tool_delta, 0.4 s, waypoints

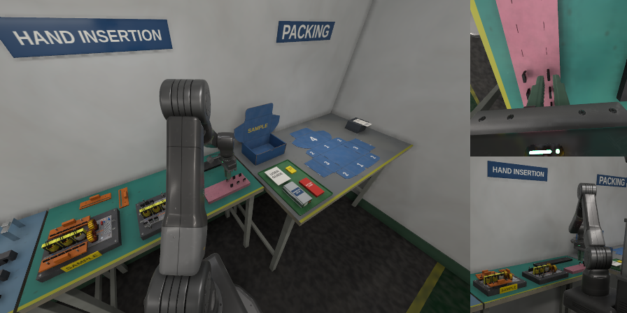R -40 633 633, 0 100 0, -52 0 86, 13. Base. Camera 701, 0 62 78, 100 0 0

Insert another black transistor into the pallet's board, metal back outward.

R501501520 B500500500
